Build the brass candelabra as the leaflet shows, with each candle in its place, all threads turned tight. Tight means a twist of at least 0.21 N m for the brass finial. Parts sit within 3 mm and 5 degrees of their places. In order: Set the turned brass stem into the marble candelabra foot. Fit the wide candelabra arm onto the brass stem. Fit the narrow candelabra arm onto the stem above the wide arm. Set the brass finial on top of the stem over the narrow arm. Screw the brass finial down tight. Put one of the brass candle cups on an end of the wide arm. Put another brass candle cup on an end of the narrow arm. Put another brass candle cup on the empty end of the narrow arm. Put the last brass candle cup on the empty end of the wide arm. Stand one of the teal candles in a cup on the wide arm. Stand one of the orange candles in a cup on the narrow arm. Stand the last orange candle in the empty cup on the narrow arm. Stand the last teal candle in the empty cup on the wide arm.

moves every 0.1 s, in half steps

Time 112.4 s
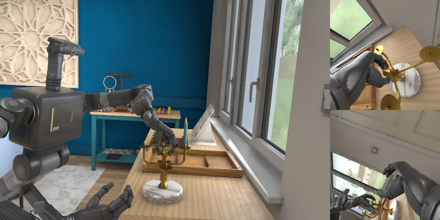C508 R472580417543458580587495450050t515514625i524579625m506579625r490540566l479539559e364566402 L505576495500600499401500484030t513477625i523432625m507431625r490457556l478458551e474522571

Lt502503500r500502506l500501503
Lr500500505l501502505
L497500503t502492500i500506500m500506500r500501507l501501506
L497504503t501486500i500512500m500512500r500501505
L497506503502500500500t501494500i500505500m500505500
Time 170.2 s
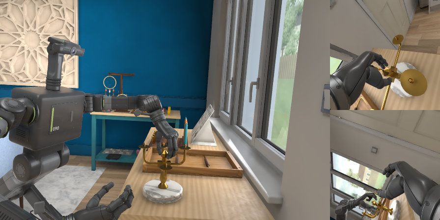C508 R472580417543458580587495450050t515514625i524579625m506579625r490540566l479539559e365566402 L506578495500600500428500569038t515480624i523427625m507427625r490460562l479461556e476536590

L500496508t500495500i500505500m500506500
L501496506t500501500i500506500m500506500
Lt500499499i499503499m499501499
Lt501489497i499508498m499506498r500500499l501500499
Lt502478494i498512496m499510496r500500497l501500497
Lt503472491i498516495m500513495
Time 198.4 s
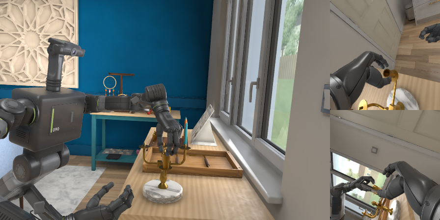C508 R472580417543458580587495450050t515514625i524579625m506579625r490540566l479539559e364566402 L505562460498600498439500579036t515479624i524429625m506426625r490458557l478459552e471532555

L499480504r500502506l501501503
Lt500501500r500500504l500500502
Li500499500m501500500r500499503l500500502
Lr500500502
Lr500500502
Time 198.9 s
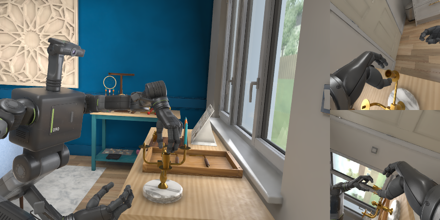C508 R472580417543458580587495450050t515514625i524579625m506579625r490540566l479539559e364566402 L505560460498600498439500579041t515482624i524425625m507425625r490460564l478460557e471531555

L499490514500496500500r500500502l500500502
L500480533500492500500
L502472562500488500500
L502474589500482500500l501501501
L501480607500476500500e519490593
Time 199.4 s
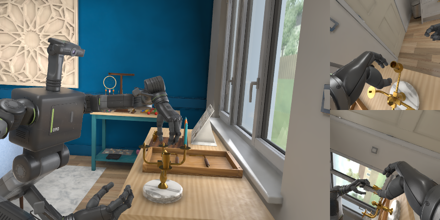C508 R472580417543458580587495450050t515514625i524579625m506579625r490540566l479539559e364566402 L506556471498600498433500574041t515482624i524425625m507425625r490460566l478460559e474530565

L501488617500474500500e515492602
L502494624502474500500
L500500623502474500500
L500504623501474502500
L498508623501474502500
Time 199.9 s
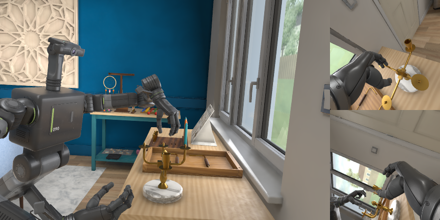C508 R472580417543458580587495450050t515514625i524579625m506579625r490540566l479539559e364566402 L506555500499600497418501557041t515482624i524425625m507425625r490460566l479461560e476530591

L497510625502474500500e484506601
L497512625502474500500e478508600
L497514625502474500500e471506598
L496516620501476502500
L494518620502476500500
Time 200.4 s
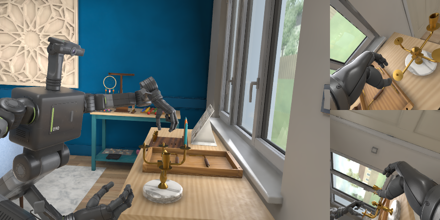C508 R472580417543458580587495450050t515514625i524579625m506579625r490540566l479539559e364566402 L505559530499600498407500537041t515482624i524425625m507425625r490460566l479461560e469532616

L494522620502476500500
L494522622500474500500
L494522622500474500500
L492522621502476500500
L490524619502476500500
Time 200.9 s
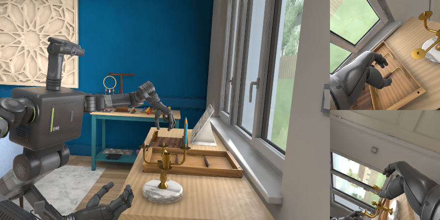C508 R472580418543458580587495450050t515514625i524579625m506579625r490540566l479539559e365566402 L503565563500600498401500515041t515482624i524425625m507425625r490460566l479461560e455537638

L490526619502476500500
L491526617500476500500
L491526617500476500500
L491526617502476500500
L489526617502476500500
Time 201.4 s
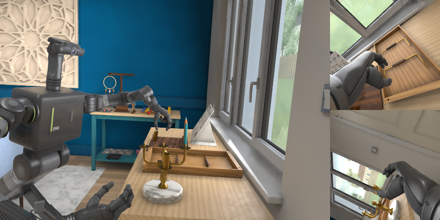C508 R472580418543458580587495450050t515514625i524579625m506579625r490540566l479539559e365566402 L501572592500600499400500494041t515482624i524425625m507425625r490460566l479461560e434539655

L488528619502476500500e414500541
L486528618500476500500e414504535
L487528616500476500500
L487528616500476500500
L487530616502476500500
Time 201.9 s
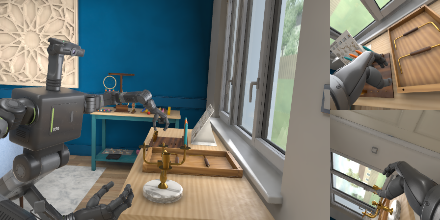C508 R472580418543458580587495450050t515514625i524579625m506579625r490540566l479539559e364566402 L498579619500600499403500475041t515482624i524425625m507425625r490460566l479461560e412539663

L487530616502476500500
L485530616502478500500
L483530615500478498500e446500504
L483528615500478498500e450502503
L485530616500476498500e456502502
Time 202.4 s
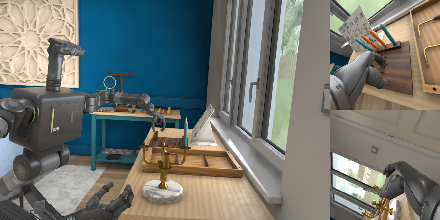C508 R472580418543458580587495450050t515514625i524579625m506579625r490540566l479539559e365566402 L493588651500600499411500455041t515482624i524425625m507425625r490460566l479461560e397538665

L483530613502476500500e469498501
L481530613502478500500e473498500
L483530607502480500500e482500500
L483528597502480500500
L487524579500484500500
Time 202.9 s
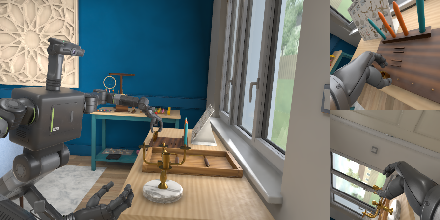C508 R472580418543458580587495450050t515514625i524579625m506579625r490540566l479539559e365566402 L489596677500600500420500440041t515482624i524425625m507425625r490460566l479461560e391538665

L490520561500488498500
L492514543502492499500
L494512527502494500500
L496510516
L499506506500498500500
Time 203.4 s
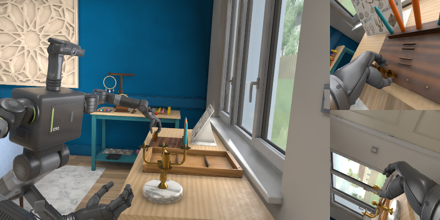C508 R472580418543458580587495450050t515514625i524579625m506579625r490540566l479539559e365566402 L487600686500600500424500435041t515482624i524425625m507425625r490460566l479461560e391538665

L500502502
hold
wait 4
L499498496
L499498494
hold
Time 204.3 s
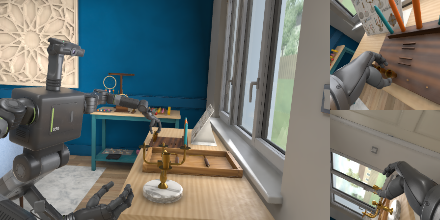C508 R472580418543458580587495450050t515514625i524579625m506579625r490540566l479539559e365566402 L487600686500600500424500435041t515482624i524425625m507425625r490460566l479461560e391538665

hold
hold
L500514500t500495500i500504500m500504500
L498528500t500490500i500509500m500510500
L499534498t500488500i500511500m500511500
L499526498t500488500i500511500m500512500
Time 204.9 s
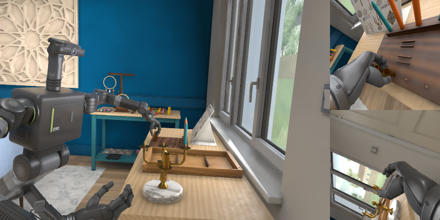C508 R472580418543458580587495450050t515514625i524579625m506579625r490540566l479539559e365566402 L487605686500600500424500435026t515474625i524433625m507433625r490460566l479461560e391538665

L500514498t500500499i500503501m499500500
Lt501494497i499500499m499502498r500500499l500500499
Lt502487496i498502498m499504497r500500497l500500497
Lt502484496i498504498m500507497l501500497
Lt502486497r500500497
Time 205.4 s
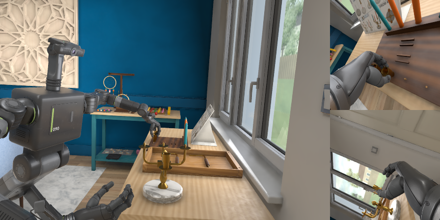C508 R472580418543458580587495450050t515514625i524579625m506579625r490540566l479539559e365566402 L487607686500600500424500435023t515472624i524434625m506434625r490460564l479461558e392538665

Li499507498m500508497r500500497l501499497
Lt501487497
Lr500500497
Lm500507498r500500497l500500498
Lt500489497i499505499m500506498l500500498
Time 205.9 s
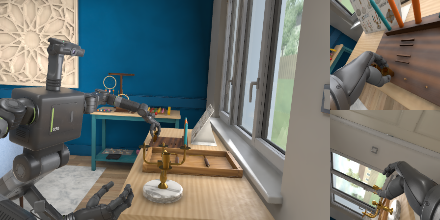C508 R472580418543458580587495450050t515514625i524579625m506579625r490540566l479539559e365566402 L487607686500600500424500435023t515472624i523434625m506434625r490460560l479460554e392538665

Lt500491498i500504499m500505499r500499497l500500498
L499490498l500499498e494506501
L499474498t500491498
L502460484500502500500r499499499
L507460463500504500500
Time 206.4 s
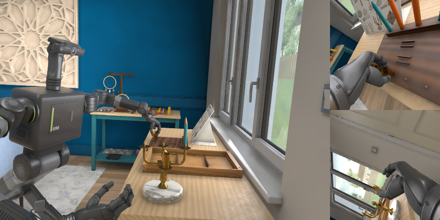C508 R472580418543459580587495450050t515514625i524579625m506579625r490540566l479539559e365566402 L487603685500600500424500435023t515472624i524434625m506434625r490459557l479459551e391538665

L512462433500508500500
L518462408500512500500r500498499l500499500
L520460390500516500500t500489497i499505499m500507498e516502500
L522462382500516500500t500487496i499506498m500508497e525506500
L521464384500518500500t500486496e533506500
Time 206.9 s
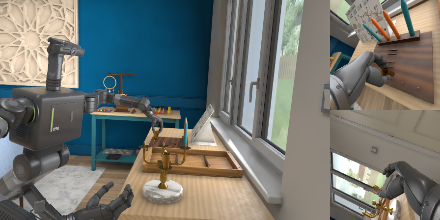C508 R472580418543458580587495450050t515514625i524579625m506579625r490540566l479539559e365566402 L491595666500600500418500442023t514472624i524434625m506434625r490457556l478458551e394538665

L522466382500520500500e544502498
L521466384500520500500e546502498
L521468384500522500500e559504493
L521468384500524500500e562504492
L521468384498524501500e569502488
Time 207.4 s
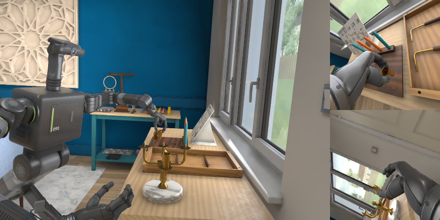C508 R472580418543458580587495450050t515514625i524579625m506579625r490540566l479539559e365566402 L498586634501600501409501459022t514472624i524435625m506434625r490457556l478458551e406539664

L522470382498524501500e576502483
L522468382500524500500e581502478
L521468384500526500500e582504474
L521468384500528500500
L521468386500528500500
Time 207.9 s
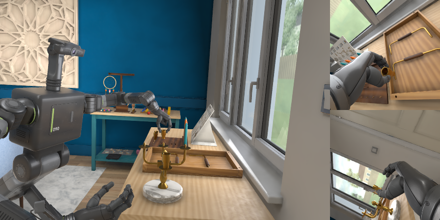C508 R472580418543458580587495450050t515514625i524579625m506579625r490540566l479539559e365566402 L503580608500600500403500478022t514472624i524435625m506434625r490457556l478458551e426539659

L521468384498528500500
L522468382498528500500
L521468384500528500500e583492444
L521466386500528500500e578486438
L521466386500528500500e576484430
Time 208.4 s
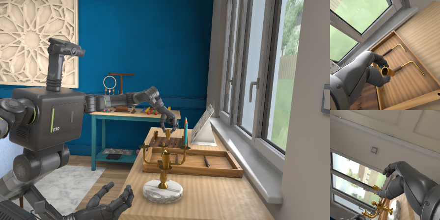C508 R472580418544458580587495450050t515514625i524579625m506579625r490540566l479539559e364566402 L510571576500600500400500504022t514472624i524435625m506434625r490457556l478458551e448538645

L519466383499526498500e570486428
L519468385499526498500
L521466386498526500500
L521466386500524500500
L521466386500524500500
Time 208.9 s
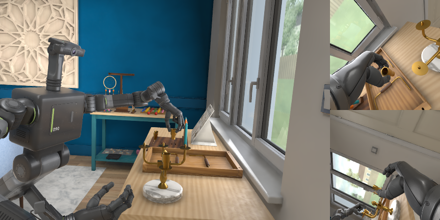C508 R472580418544458580587495450050t515514625i524579625m506579625r490540566l479539559e364566402 L516564547500600500404500526022t514472624i524435625m506434625r490457556l478458551e465535625

L519468385498522500500
L520466388499522498500e537478404
L520466388499520498500e529474402
L520468388499518498500
L520472392498516500500
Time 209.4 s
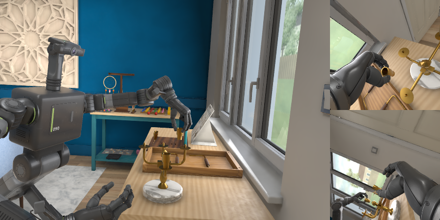C508 R472580417544458580586495450050t515514625i524579625m506579625r490540566l479539559e364566402 L522556518500600500410500544022t514472624i524435625m506434625r490457556l478458551e474529601

L519476404500516500500
L515480417500512498500
L511486435499508498500
L509490453499506498500
L507494469498504500500
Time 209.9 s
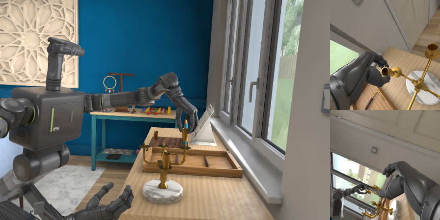C508 R472580417543458580587495450050t515514625i524579625m506579625r490540566l479539559e364566402 L526552498500600500415500552022t514472624i524435625m506434625r490457556l478458551e475527581

L502500482t502487497i498506499m501508497
L500502490498502500500
hold
L500498502
hold
hold
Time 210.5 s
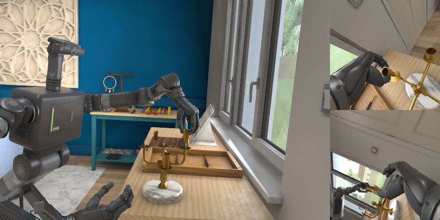C508 R472580417543458580587495450050t515514625i524579625m506579625r490540566l479539559e364566402 L527552495500600499416500554023t515472624i523435625m507434625r490457556l478458551e475527578

hold
L499498504
L499498506
L498498508
hold
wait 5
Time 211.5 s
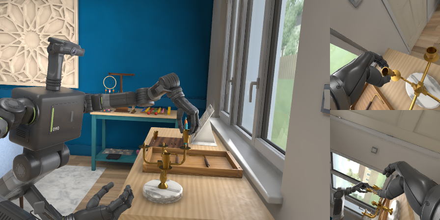C508 R472580417543458580587495450050t515514625i524579625m506579625r490540566l479539559e364566402 L527553495500600499416500554023t515472624i523435625m507434625r490457556l478458551e475527579

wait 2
L497498503502500500500
L497502503
L496504501503500503500
L498508501
L498510501
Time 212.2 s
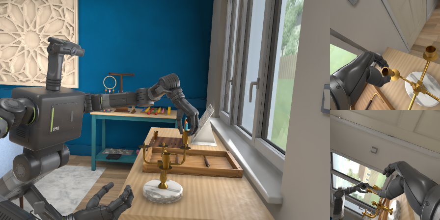C508 R472580417543458580587495450050t515514625i524579625m506579625r490540566l479539559e364566402 L526554495499600501416498554023t515472624i523435625m507434625r490457556l478458551e475527577

L499512504
L499510504
L499508504t500486496
L497510503
L497510503
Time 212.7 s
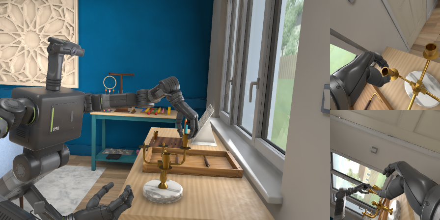C508 R472580417543458580587495450050t515514625i524579625m506579625r490540566l479539559e364566402 L526557495499600501416498554023t514472624i523435625m507434625r490457556l478458551e476529578

L499510504
L500510502
hold
hold
hold
Lt501489497i500504499m499507497
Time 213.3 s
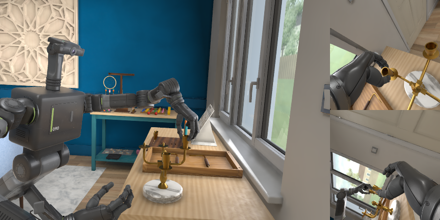C508 R472580417543458580587495450050t515514625i524579625m506579625r490540566l479539559e364566402 L526559495499600501416498554023t514472624i523435625m507434625r490457556l478458551e476530578

L499498504t500496499i500502500m500503499
L499496504t500501500i500499500m500499500e500492500
L499490504t500501500m501498500
L498476501t500501500i499498500m500498500
L497458503t500502500i500497500m500498500
L497454512500498500500t500505500i500495500m500495500r500501501l500500501
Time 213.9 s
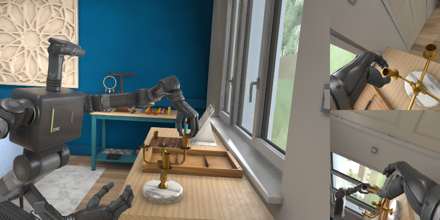C508 R472580417543458580587495450050t515514625i524579625m506579625r490540566l479539559e364566402 L526555495499600502416498554028t514475624i523432625m507432625r490457556l478458551e475528578

L500460525500496500500t501507500i500493500m500494500r500502503l501502503
L504470552500490500500i500495500r500504505l500501503
L504478579498486500500t501503500r500502506l501502505
L502486605500480500500l500501503e496498585
L497494618500478500500i500499500e492500595
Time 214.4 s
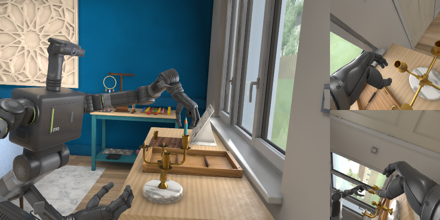C508 R472580417543458580587495450050t515514625i524579625m506579625r490540566l479539559e364566402 L527548509499600501411499545041t515481624i523426625m507426625r490460562l478460556e475525589

L491500623500478500500r500500502l500500502e487506600
L489508623500478500500r500500502e483516599
L485512622500478500500r500500502e475514599
L485516622500478500500r500500502l501500502
L482516619500478500500
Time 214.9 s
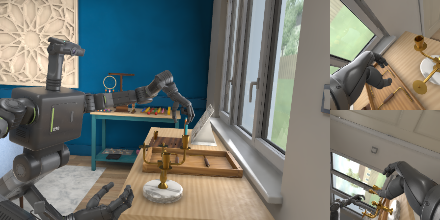C508 R472580417543458580587495450050t515514625i524579625m506579625r490540566l479539559e364565402 L524550536499600500404499529041t515481624i523425625m507426625r490460565l478460558e469528615

L480524621502478500500
L478522618502478500500
L478524618500478500500
L476526618500478500500
L474528617500478500500
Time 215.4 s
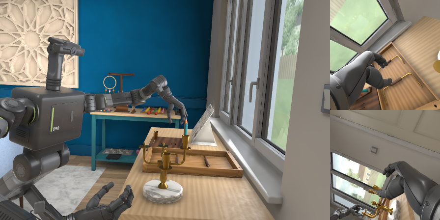C508 R472580418543458580587495450050t515514625i524579625m506579625r490540566l479539559e365566402 L519556566500600500401500510041t515481624i523425625m507426625r490460566l479461560e456534636

L475528615500478502500
L475530615500480502500
L473530613502480500500
L471530612502480500500
L471530612500478500500
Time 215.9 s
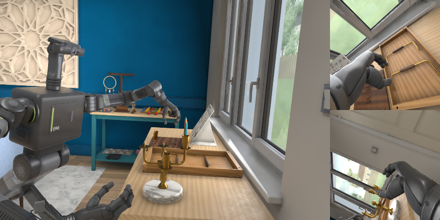C508 R472580418543458580587495450050t515514625i524579625m506579625r490540566l479539559e365566402 L512565597500600500400500490041t515481624i523425625m507426625r490460566l479461560e437538653

L471532614500480500500
L471534612500480500500e414508541
L471534614500480500500e416512535
L471532612500480500500
L471532612500480498500
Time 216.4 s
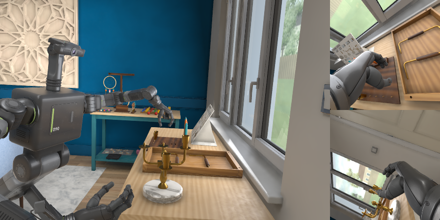C508 R472580418543458580587495450050t515514625i524579625m506579625r490540566l479539559e365566402 L505573626500600500404499473041t515481624i523425625m507426625r490460566l479461560e416540662

L471534612502480500500
L472534610502480500500
L474534611500480500500e440504508
L473536613500480498500e445508506
L473534613500480498500
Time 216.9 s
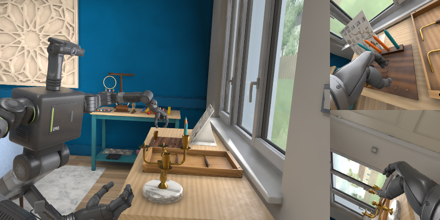C508 R472580418543458580587495450050t515514625i524579625m506579625r490540566l479539559e365566402 L498583654500600500410500457041t515481624i523425625m507426625r490460566l479461560e399541665

L473534613500482500500
L475534613500482500500
L476536611502482500500
L477536607502482500500e488506499
L480532600500482498500e490510500
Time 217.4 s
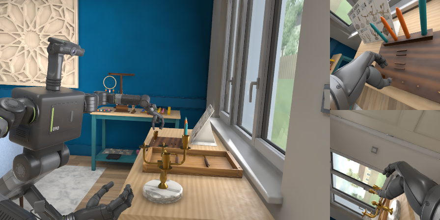C508 R472580418543458580587495450050t515514625i524579625m506579625r490540566l479539559e365566402 L491592682499600500418500443041t515481624i523425625m507426625r490460566l479461560e392540665

L486528587500484498500e498508500
L489524571500488498500e504502501
L491522553502492500500e508504500
L495514538502494500500
L495512521
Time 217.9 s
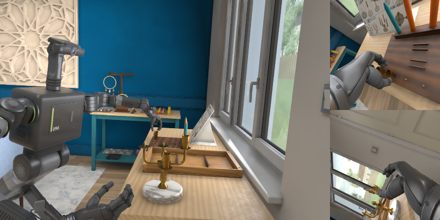C508 R472580418543458580587495450050t515514625i524579625m506579625r490540566l479539559e365566402 L488598698500600500423500436041t515481624i523425625m507426625r490460566l479461560e393542665

L497508512
L499504504
hold
L500498498500498500500
hold
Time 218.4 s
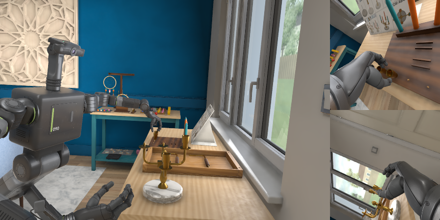C508 R472580418543458580587495450050t515514625i524579625m506579625r490540566l479539559e365566402 L488600701500600500424500435041t515481624i523425625m507426625r490460566l479461560e393542665

hold
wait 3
L499498494
L500496492
hold
hold
